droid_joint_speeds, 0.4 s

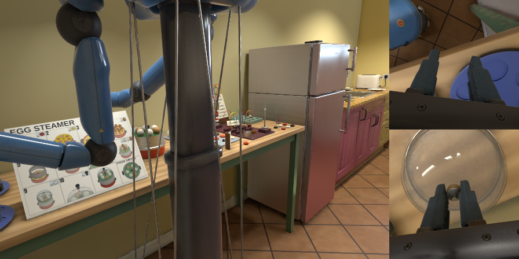R joints -27 47 41 0 -89 48, 620 64 84, 0 0 -100, 35 94 0, 19. L joints 82 -7 121 0 -114 -112, 121 514 82, 0 1 -100, 50 86 1, 41. Torso joints 787. Base. Camera -663 437 446, 75 -61 -25, -64 -77 -5

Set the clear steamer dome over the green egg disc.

[0.00, -0.05, 0.34, 0.00, -0.29, 0.00, 1.00, 0.00, 0.00, 0.00, 0.00, 0.00, 0.00, 0.56, 0.000, 0.000, 0.000, 0.000]
